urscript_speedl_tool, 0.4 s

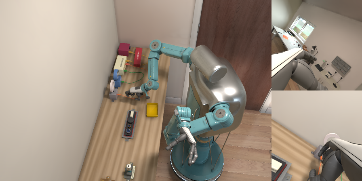R -99 1601 1268, -29 96 -5, -92 -26 31, 27, tips 16 17 108, 16 76 107, 6 43 74. L 145 1129 565, -61 15 -78, -78 4 62, 96, tips 15 12 123, 21 -106 124, 4 -106 125. Base. Camera 1691, -3 77 64, 100 4 0

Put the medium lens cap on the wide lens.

speedl(in_tool([-0.237, -0.042, -0.041, -0.04, -0.14, -0.13]), a=5) # right
rq_move(180) # right
set_thumb([0.000, 0.002, -0.003]) # right
set_index([0.000, 0.000, 0.000]) # right
set_middle([0.000, 0.000, 0.000]) # right
speedl(in_tool([0.000, 0.000, 0.000, 0.00, 0.00, 0.00]), a=5) # left
rq_move(0) # left
set_thumb([0.000, 0.000, 0.000]) # left
set_index([0.000, 0.000, 0.000]) # left
set_middle([0.000, 0.000, 0.000]) # left
set_base([0.000, 0.000, 0.000])
